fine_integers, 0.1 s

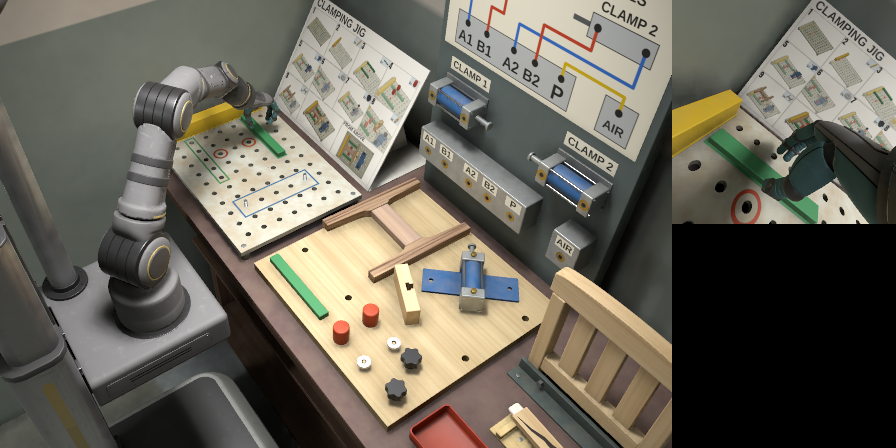R 510 334 82, 1 16 -99, 100 -2 0, 35, tips 12 16 105, 18 64 106, 4 63 105. Base. Camera -102 -867 1078, 40 57 -71, 82 -57 0
50976,33435,8247,-21578,-21175,-1838,3498,1232,1561,10464,1781,6360,10590,377,6277,10543,0,0,0

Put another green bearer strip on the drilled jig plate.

50886,33456,8297,-21582,-21180,-1849,3524,1247,1482,10468,1777,6396,10589,382,6265,10541,-3171,117,-17
